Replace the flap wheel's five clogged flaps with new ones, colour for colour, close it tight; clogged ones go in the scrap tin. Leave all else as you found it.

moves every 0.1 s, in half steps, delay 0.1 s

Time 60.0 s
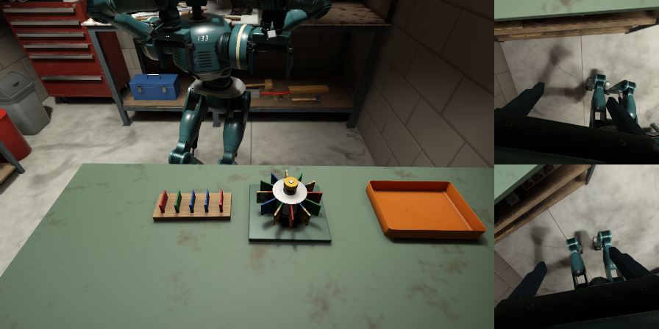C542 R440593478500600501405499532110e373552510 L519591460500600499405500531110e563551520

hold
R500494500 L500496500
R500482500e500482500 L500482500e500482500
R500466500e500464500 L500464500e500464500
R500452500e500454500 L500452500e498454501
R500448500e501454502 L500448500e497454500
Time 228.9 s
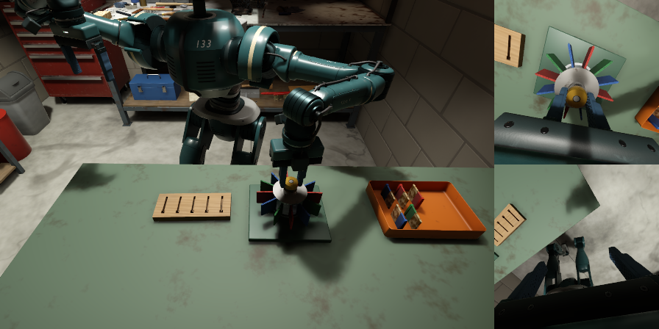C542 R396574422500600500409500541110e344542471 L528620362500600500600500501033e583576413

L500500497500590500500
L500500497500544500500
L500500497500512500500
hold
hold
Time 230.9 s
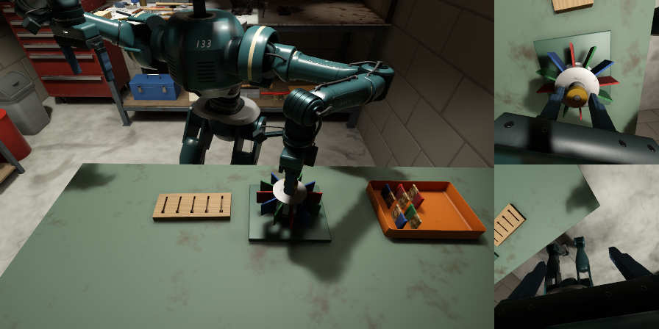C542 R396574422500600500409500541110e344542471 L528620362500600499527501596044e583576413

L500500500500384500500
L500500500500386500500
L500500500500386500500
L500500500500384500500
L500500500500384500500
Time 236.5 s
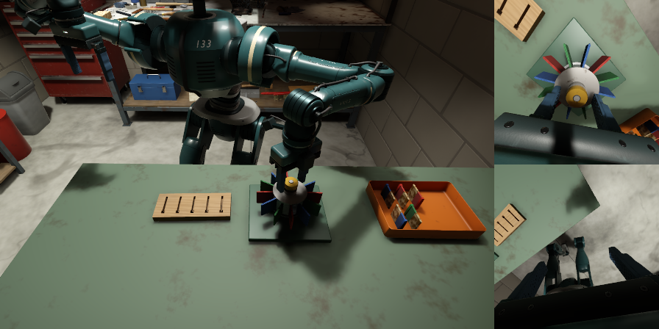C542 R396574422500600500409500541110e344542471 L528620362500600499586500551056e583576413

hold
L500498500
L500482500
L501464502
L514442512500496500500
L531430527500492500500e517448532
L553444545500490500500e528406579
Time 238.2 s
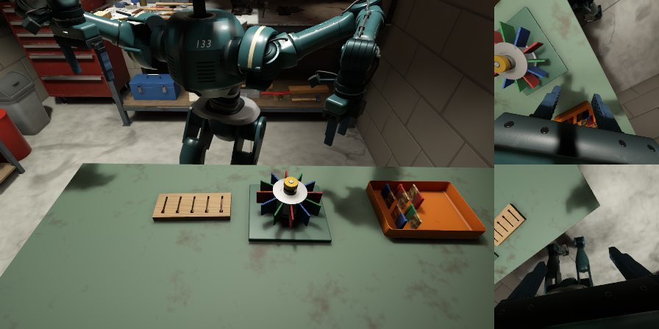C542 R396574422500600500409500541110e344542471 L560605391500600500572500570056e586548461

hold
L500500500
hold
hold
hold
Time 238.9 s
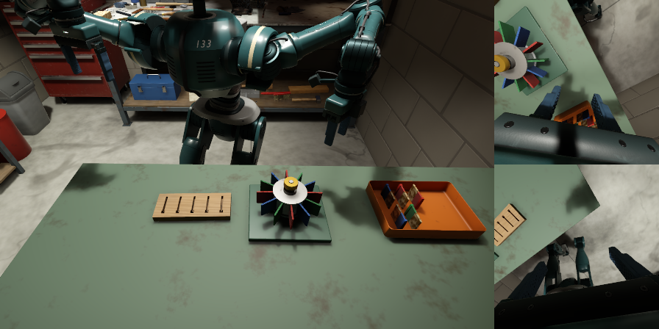C542 R396574422500600500409500541110e344542471 L560605390500600500572500570056e586548461

done
